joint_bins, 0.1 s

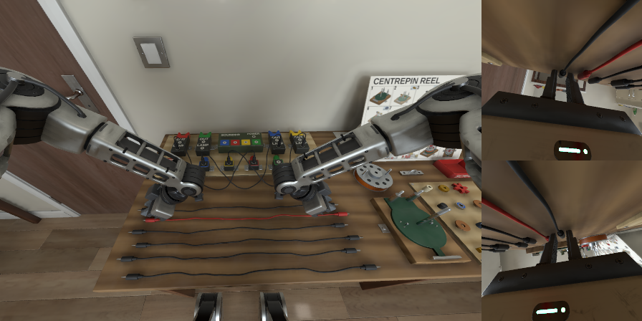R joints 92 23 -133 108 75 -99 -2, 359 -269 17, 2 -77 -64, 100 3 0, 18. L joints 94 23 -136 109 78 -97 1, 344 277 17, -2 77 -64, -100 -3 0, 18. Torso joints 413. Base. Head 0 47. Camera 120 0 466, 68 0 -73, 0 -100 0

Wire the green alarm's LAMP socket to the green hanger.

128 128 128 128 128 128 128 1 128 128 128 128 128 128 128 0 128 128 128 128 128 128
